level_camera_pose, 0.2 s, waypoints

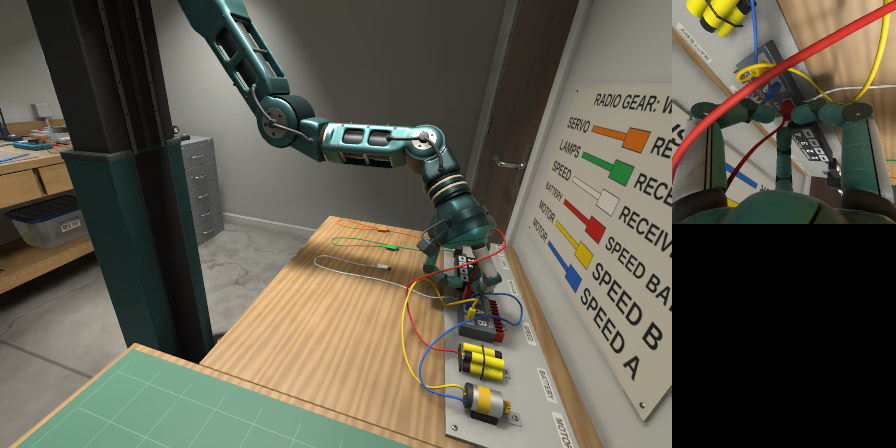R 241 301 419, 33 94 -11, -18 18 97, 21, tips 0 -20 136, 16 9 136, -16 9 136. Base. Camera 353, 2 42 91, 100 -5 0
R560575355533594489482518597021t500500500i500500500m500500500 B500500500

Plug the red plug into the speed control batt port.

R559575355532594489482518597022t500499500
